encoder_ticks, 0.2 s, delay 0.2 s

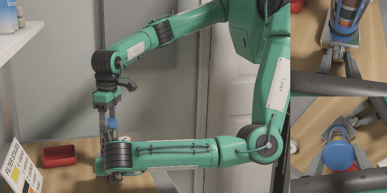R joints 72 -17 -89 48 -108 83 -96, 598 218 1003, 0 0 -100, 31 95 0, 56. L joints 13 21 1 76 71 -85 95, 583 284 877, 17 -76 -62, -97 -22 1, 26. Torso joints 823. Camera 470 1197 1387, 1 -96 -28, -100 -1 -1
2864,1851,1034,2594,823,2991,960,56,2201,2286,2064,2910,2858,1078,3126,26,823

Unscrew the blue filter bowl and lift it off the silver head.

2877,1850,1007,2591,854,2975,441,46,2201,2286,2064,2909,2858,1078,3125,0,823
